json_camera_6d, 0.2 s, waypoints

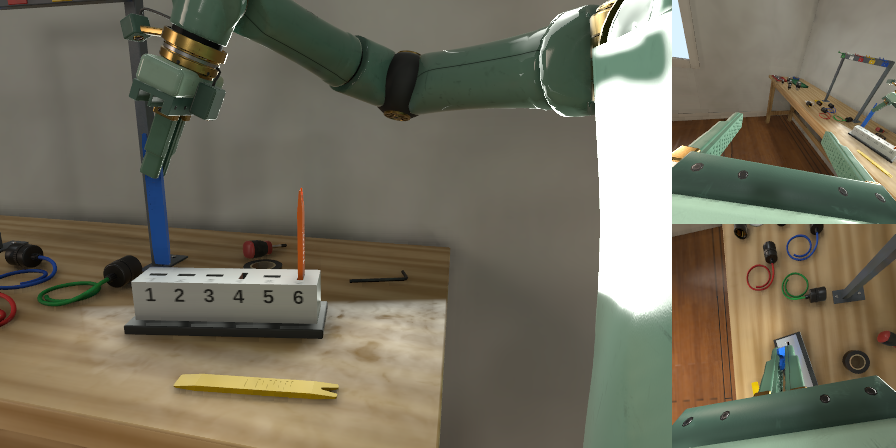R -213 -69 540, -41 87 28, 16 -24 96, 5. L -197 5 -161, -76 0 65, 64 -17 75, 110. Camera 266, 0 -97 -25
{"right": {"position": [-0.213, -0.069, 0.540], "rotation": [-0.899, -0.437, 0.036, 0.155, -0.240, 0.958], "gripper": 0.005}, "left": {"position": [-0.197, 0.005, -0.161], "rotation": [-0.110, -0.986, -0.129, 0.644, -0.170, 0.746], "gripper": 0.110}}

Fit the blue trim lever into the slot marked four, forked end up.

{"right": {"position": [-0.201, -0.068, 0.538], "rotation": [-0.863, -0.473, 0.178, 0.316, -0.231, 0.920], "gripper": 0.000}, "left": {"position": [-0.197, 0.005, -0.162], "rotation": [-0.109, -0.986, -0.129, 0.644, -0.169, 0.746], "gripper": 0.110}}
